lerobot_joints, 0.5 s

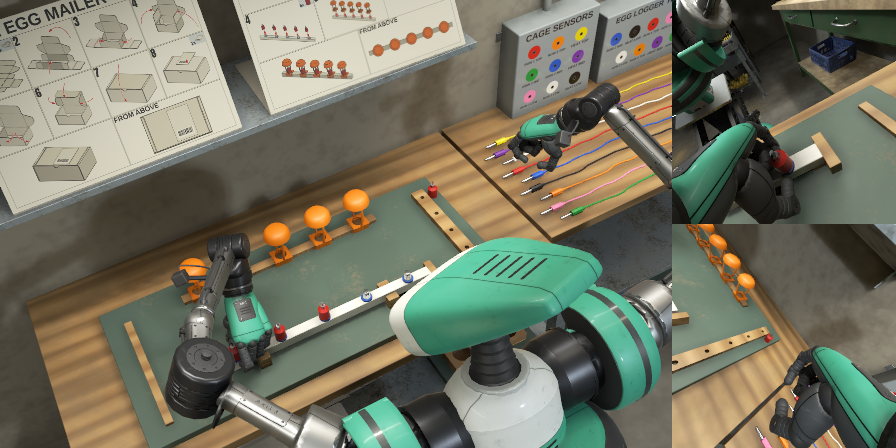R joints 110 84 -64 99 101 -80 -8, 531 -397 183, 1 1 -100, 90 43 1, 10, tips 17 30 106, 18 65 108, 6 44 74, -10 40 66, -21 39 60. L joints 132 41 -122 81 122 -115 -142, 504 299 45, 0 22 -98, 100 0 0, 16, tips 17 -25 106, 17 -68 108, 6 -43 74, -10 -40 66, -21 -39 59. Torso joints 111. Base. Camera -423 447 1306, 65 -27 -71, -46 -88 -9
{"right_j1.pos": 110.2, "right_j2.pos": 84.2, "right_j3.pos": -64.2, "right_j4.pos": 99.0, "right_j5.pos": 101.0, "right_j6.pos": -80.2, "right_j7.pos": -8.1, "right_grip.pos": 10, "right_thumb_x.pos": 17.2, "right_thumb_y.pos": 29.6, "right_thumb_z.pos": 106.0, "right_index_x.pos": 17.7, "right_index_y.pos": 64.6, "right_index_z.pos": 107.5, "right_middle_x.pos": 6.5, "right_middle_y.pos": 43.6, "right_middle_z.pos": 73.7, "right_ring_x.pos": -9.7, "right_ring_y.pos": 40.3, "right_ring_z.pos": 66.0, "right_little_x.pos": -20.9, "right_little_y.pos": 38.8, "right_little_z.pos": 59.8, "left_j1.pos": 132.4, "left_j2.pos": 40.9, "left_j3.pos": -122.5, "left_j4.pos": 81.3, "left_j5.pos": 122.0, "left_j6.pos": -114.9, "left_j7.pos": -141.7, "left_grip.pos": 17, "left_thumb_x.pos": 17.0, "left_thumb_y.pos": -24.8, "left_thumb_z.pos": 106.5, "left_index_x.pos": 17.1, "left_index_y.pos": -68.5, "left_index_z.pos": 107.6, "left_middle_x.pos": 6.2, "left_middle_y.pos": -43.0, "left_middle_z.pos": 74.0, "left_ring_x.pos": -10.1, "left_ring_y.pos": -40.4, "left_ring_z.pos": 65.7, "left_little_x.pos": -21.5, "left_little_y.pos": -39.3, "left_little_z.pos": 59.5, "t1.pos": 111.4, "forward.pos": 0.0, "left.pos": 0.0, "turn_left.pos": 0.0}

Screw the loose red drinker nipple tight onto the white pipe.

{"right_j1.pos": 110.2, "right_j2.pos": 84.1, "right_j3.pos": -64.2, "right_j4.pos": 98.9, "right_j5.pos": 101.0, "right_j6.pos": -80.2, "right_j7.pos": -8.1, "right_grip.pos": 10, "right_thumb_x.pos": 17.2, "right_thumb_y.pos": 29.5, "right_thumb_z.pos": 106.1, "right_index_x.pos": 18.2, "right_index_y.pos": 63.8, "right_index_z.pos": 107.5, "right_middle_x.pos": 6.5, "right_middle_y.pos": 43.7, "right_middle_z.pos": 73.5, "right_ring_x.pos": -9.7, "right_ring_y.pos": 40.2, "right_ring_z.pos": 65.2, "right_little_x.pos": -20.7, "right_little_y.pos": 38.7, "right_little_z.pos": 59.8, "left_j1.pos": 132.3, "left_j2.pos": 40.8, "left_j3.pos": -122.5, "left_j4.pos": 81.2, "left_j5.pos": 122.0, "left_j6.pos": -114.8, "left_j7.pos": -141.8, "left_grip.pos": 9, "left_thumb_x.pos": 18.0, "left_thumb_y.pos": -29.8, "left_thumb_z.pos": 106.5, "left_index_x.pos": 17.2, "left_index_y.pos": -65.5, "left_index_z.pos": 107.9, "left_middle_x.pos": 6.2, "left_middle_y.pos": -43.1, "left_middle_z.pos": 73.2, "left_ring_x.pos": -10.1, "left_ring_y.pos": -40.4, "left_ring_z.pos": 65.9, "left_little_x.pos": -20.7, "left_little_y.pos": -39.1, "left_little_z.pos": 58.9, "t1.pos": 111.3, "forward.pos": 0.1, "left.pos": -0.1, "turn_left.pos": 0.0}
